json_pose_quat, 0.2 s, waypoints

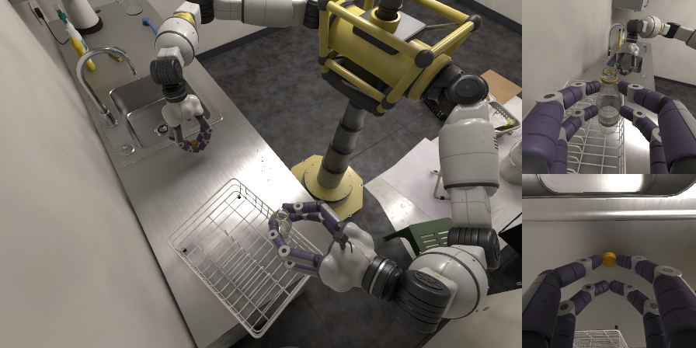R 773 -277 50, 2 22 -98, -99 11 0, 26, tips 30 -25 234, 29 26 234, -29 12 229, -29 -12 229. L 807 300 314, 16 -92 -35, -98 -20 7, 30, tips 29 28 234, 29 -28 234, -29 -36 234, -29 35 234. Camera 1032 468 1024, -33 -40 -86, -76 64 0
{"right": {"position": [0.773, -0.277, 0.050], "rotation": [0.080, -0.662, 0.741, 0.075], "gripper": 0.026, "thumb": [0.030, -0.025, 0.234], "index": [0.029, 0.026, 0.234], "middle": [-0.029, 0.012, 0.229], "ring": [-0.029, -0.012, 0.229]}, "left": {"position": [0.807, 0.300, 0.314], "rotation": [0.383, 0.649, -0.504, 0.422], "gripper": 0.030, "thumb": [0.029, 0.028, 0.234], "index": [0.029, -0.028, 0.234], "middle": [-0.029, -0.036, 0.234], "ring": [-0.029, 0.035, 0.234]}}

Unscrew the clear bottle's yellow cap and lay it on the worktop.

{"right": {"position": [0.773, -0.277, 0.040], "rotation": [0.082, -0.662, 0.742, 0.074], "gripper": 0.011, "thumb": [0.030, -0.014, 0.230], "index": [0.029, 0.011, 0.228], "middle": [-0.029, 0.011, 0.228], "ring": [-0.029, -0.010, 0.228]}, "left": {"position": [0.822, 0.334, 0.302], "rotation": [0.377, 0.654, -0.501, 0.422], "gripper": 0.015, "thumb": [0.028, 0.017, 0.230], "index": [0.030, -0.012, 0.228], "middle": [-0.028, -0.022, 0.230], "ring": [-0.028, 0.022, 0.230]}}
